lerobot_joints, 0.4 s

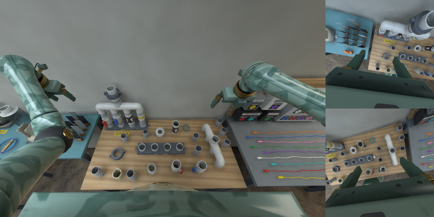R joints 58 59 -61 112 97 -104 81, 453 -297 1248, 26 1 -96, -1 -100 -1, 110. L joints 44 16 30 78 56 -145 23, 504 496 1244, 26 -1 -97, -1 -100 0, 79. Torso joints 626. Base. Head 0 50. Camera 90 0 1660, 64 0 -77, 0 -100 0
{"right_j1.pos": 58.1, "right_j2.pos": 58.6, "right_j3.pos": -60.9, "right_j4.pos": 112.0, "right_j5.pos": 96.9, "right_j6.pos": -104.0, "right_j7.pos": 81.1, "right_grip.pos": 100, "left_j1.pos": 44.1, "left_j2.pos": 15.9, "left_j3.pos": 29.9, "left_j4.pos": 78.5, "left_j5.pos": 55.9, "left_j6.pos": -144.7, "left_j7.pos": 23.1, "left_grip.pos": 72, "t1.pos": 626.0, "forward.pos": 0.0, "left.pos": 0.0, "turn_left.pos": 0.0, "pan.pos": -0.1, "tilt.pos": 50.0}

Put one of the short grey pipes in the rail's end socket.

{"right_j1.pos": 58.1, "right_j2.pos": 58.6, "right_j3.pos": -60.9, "right_j4.pos": 112.0, "right_j5.pos": 96.9, "right_j6.pos": -104.0, "right_j7.pos": 81.1, "right_grip.pos": 100, "left_j1.pos": 40.4, "left_j2.pos": 10.3, "left_j3.pos": 26.2, "left_j4.pos": 82.5, "left_j5.pos": 54.8, "left_j6.pos": -142.6, "left_j7.pos": 22.6, "left_grip.pos": 64, "t1.pos": 626.0, "forward.pos": 0.0, "left.pos": 0.1, "turn_left.pos": 0.0, "pan.pos": -0.1, "tilt.pos": 50.0}
